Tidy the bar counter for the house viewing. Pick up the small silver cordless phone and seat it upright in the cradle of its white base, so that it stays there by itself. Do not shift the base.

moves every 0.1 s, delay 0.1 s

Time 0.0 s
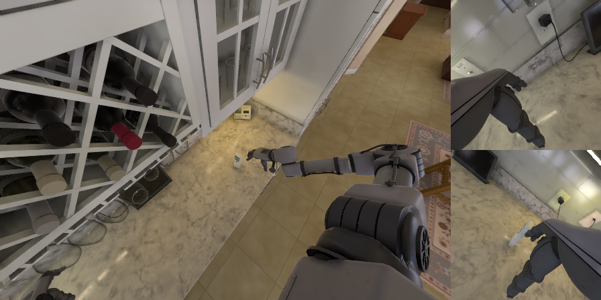C557 R546689349500600500423500564096t515488623i526605624m505606625r484606622l460602603e628599302 L351689220500600500576500436096t515512623i526395624m505394625r484394622l460398603e442643170

hold
R504502504500500501500t500503501i500497501m500496500r500496500l501497501
R510506511501500502500t500507501i499493501m500493500r501493500l501495503
R517509519501500503500t500510501i499490501m500490500r501490500l502493503
R522511524501500504500t500511500i499490500m500489500r501490500l501494503
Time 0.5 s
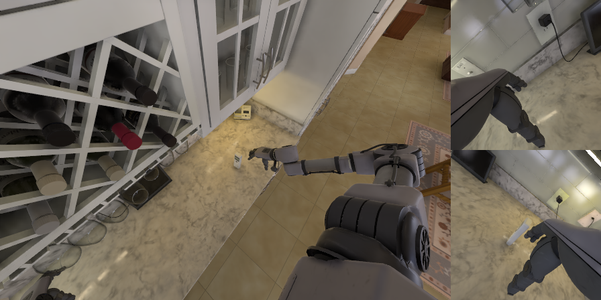C557 R549691352498600501423498564092t515493624i525600626m505601625r484601622l461598605e628598302 L351689220500600500576500436096t515512623i526395624m505394625r484394622l460398603e442643170

R523510523501499503500t500510500i499490500m500489500r501490500l501495502
R519507517501499502500t500510500i499490500m500489500r501490500l501494502
R511503510501500502500t500506500i500496500m500495500r500495500l502492502
R505501504t500505500i500497500m500496500r500495500l501493501
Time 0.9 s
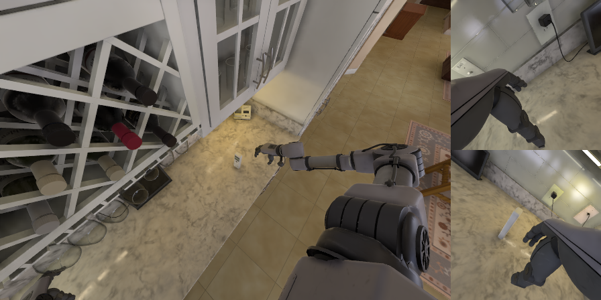C557 R557694360494600502423494563066t515506624i524587626m505587625r486588622l463590608e628598302 L351689220500600500576500436096t515512623i526395624m505394625r484394622l460398603e442643170

Rt500504500m500499500l501496501
Rt500511500i500495500m500497500
R499500500t500501500i500498500m500499500
Rt500498500
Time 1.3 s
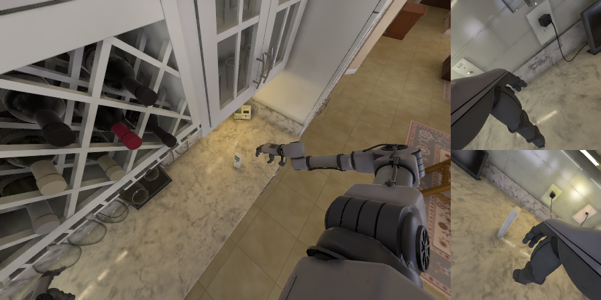C557 R558695361493600502423493563055t515514624i524583626m505585625r486585622l464585610e628599302 L351689220500600500576500436096t515512623i526395624m505394625r484394622l460398603e442643170

R498501498498502504500
R495503496496505509500
R492504494493509515500
R488504492492512521500
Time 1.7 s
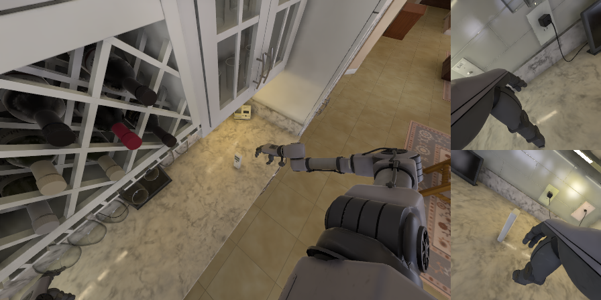C557 R556695360484599498427489568059t515510624i524584626m505584625r486584622l464585610e628601300 L351689220500600500576500436096t515512623i526395624m505394625r484394622l460398603e442643170

R484503493491515528500
R480501493491518533500
R478499496492521537500
R479498498493524539500
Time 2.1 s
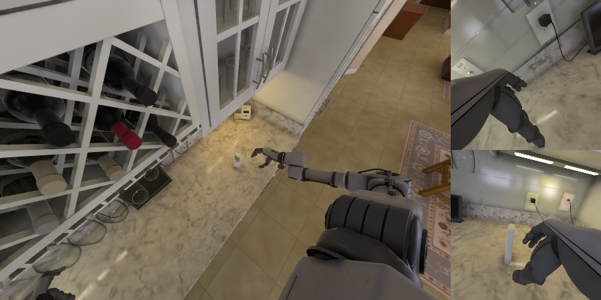C557 R547695357442581495455473585059t515510624i524584626m505585625r486584622l464585610e627615288 L351689220500600500576500436096t515512623i526395624m505394625r484394622l460398603e442643170

R482498500495527539500
R486500501495529538500
R489504500495530537500
R493509497495529532500
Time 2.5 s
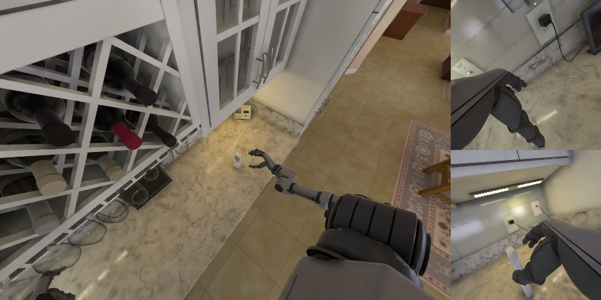C557 R539693358409536521511470595059t515510624i524584626m505585625r486584622l464585610e617634272 L351689220500600500577500436096t515512623i526395624m505394625r484394622l460398603e442643170

R494513494494528528500
R495514492493525523500
R495514491494521517500
R496512492495515511500
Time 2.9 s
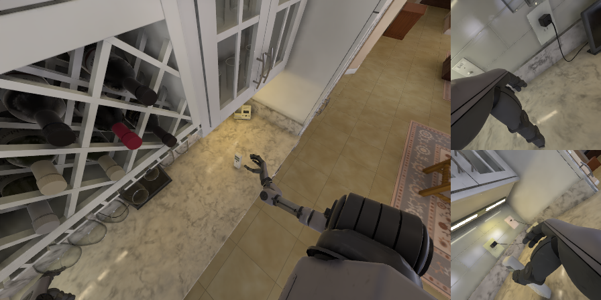C557 R536697356417505555555492583059t515510624i524584626m505585625r486584622l464585610e601647260 L351689220500600500576500436096t515512623i526395624m505394625r484394622l460398603e442643170

R497507495497508507500
R499503498498503503500
hold
R501500500500500500500
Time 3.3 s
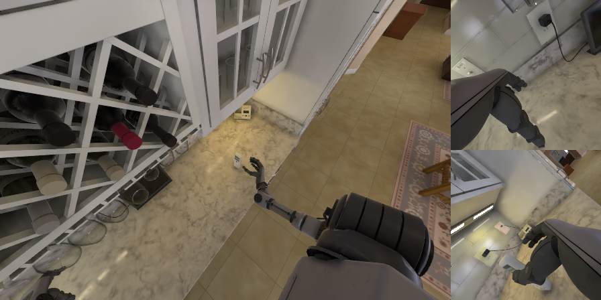C557 R536699355423500564564500577059t515510624i524584626m505585625r486584622l464585610e594650256 L351689220500600500576500436096t515512623i526395624m505394625r484394622l460398603e442643170

hold
R499500500t500501500m500499500r500499500
R495500505t500504500i500496500m500495500r500496500l501496500
R489499510t500505500r500495500
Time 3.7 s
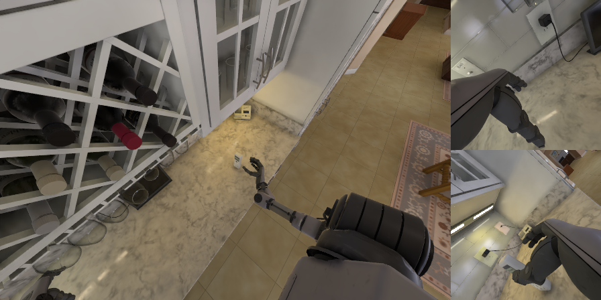C557 R536699355424500564564500576059t515510624i524584626m505584625r486584622l464585610e594650256 L351689220500600500576500436096t515512623i526395624m505394625r484394622l460398603e442643170

R483499515t500505500i500496500m500495500r500495500l501496500
R480499518t500504500i500495500m500495500r500495500l501497500
R480499517t500504500i500495500m500495500r500495500l501496500
R483500514t500504500i499494500m500495500r500495500
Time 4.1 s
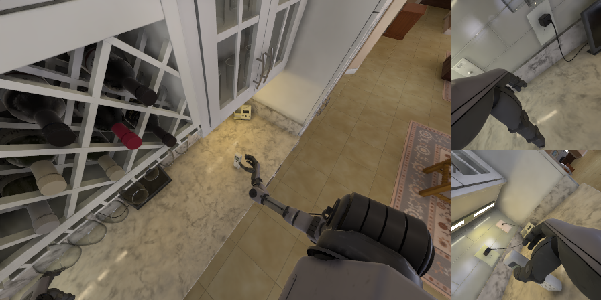C557 R528699361423500564564500577047t515516624i523578626m505577625r486577622l465579610e589652260 L351689220500600500576500436096t515512623i526395624m505394625r484394622l460398603e442643170

R488501510t500504500i499494500m500495500r500495500l501497500
R490500509t500504500i499494500m500495500r500495500l501496500
R494500505t500504500i499494500m500495500r500495500
R497500502t500504500i499493500m500495500r500495500l501496500
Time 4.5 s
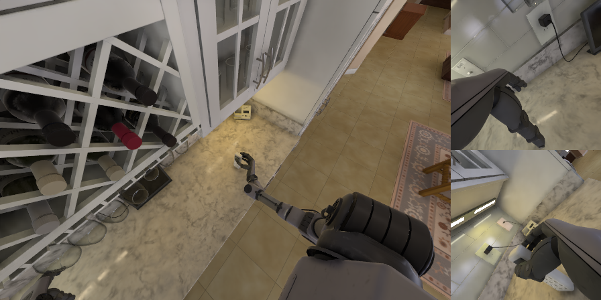C557 R523699366423500564564500577035t515520624i523570626m505571625r487571622l466574610e583654264 L351689220500600500576500436096t515512623i526395624m505394625r484394622l460398603e442643170

Rt500504500i499493500m500495500r500495500l501496500
Rt500504500i499493500m500495500r500495500l501496500
Rt500505500i499493500m500495500r500495500l501496500
Rt500505500i499493499m500495500r500495500l501495500
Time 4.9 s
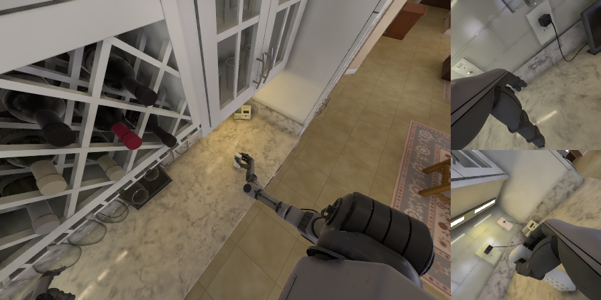C557 R522699366423500564564500577023t515525625i522562626m505565625r488565622l467570610e582654264 L351689220500600500576500436096t515512623i526395624m505394625r484394622l460398603e442643170

Rt499500500i500498499m500495500r500495500l501495500
Rm500494500r500494500l501494500
Rt500508498i500495498m500499499r500498500l501493500
Rt502521495i499489497m500498498r500498499l502491500
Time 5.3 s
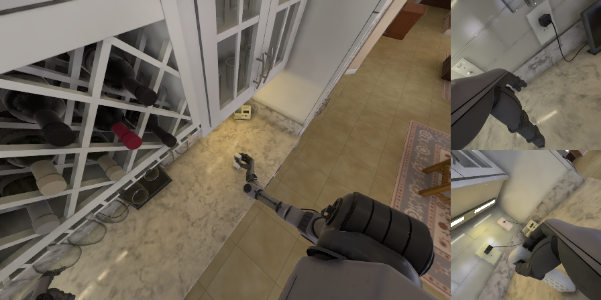C557 R523699366423500564564500577022t515523625i522560625m505560626r488560622l469563610e583654264 L351689220500600500576500436096t515512623i526395624m505394625r484394622l460398603e442643170

Rt503531490i499485495m500496497r500496499
Rt503534488i499482494m500493497r500495498l500496499
Ri498481493l501495499
R500499499
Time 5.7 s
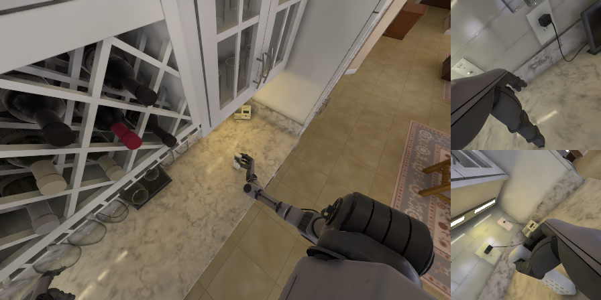C557 R523699366423500564564500577018t515526625i521559626m505560625r488559622l470558610e582654264 L351689220500600500576500436096t515512623i526395624m505394625r484394622l460398603e442643170

R500494499l500497499
R500487500r500497499l500496499
R500480501
R500475501l500498499
